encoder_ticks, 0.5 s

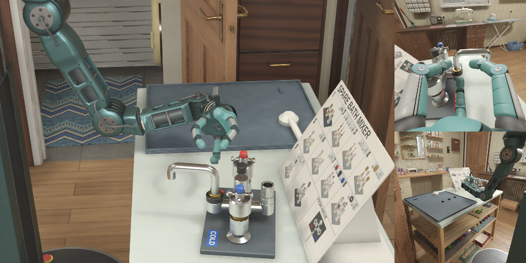R joints 4 19 87 -97 -59 -160, 509 -266 153, -15 -98 -14, -82 20 -53, 41, tips 0 -28 153, 25 15 153, -25 14 153. Torso joints 606. Base. Camera 468 -1632 956, 0 88 -48, 100 -1 -1
2089,2264,3038,950,1379,229,41,0,-28,153,25,15,153,-25,14,153,606,0,0,2048

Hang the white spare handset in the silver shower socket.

1993,2402,2972,1120,1231,273,41,0,-28,153,25,14,153,-25,14,153,606,0,0,2048
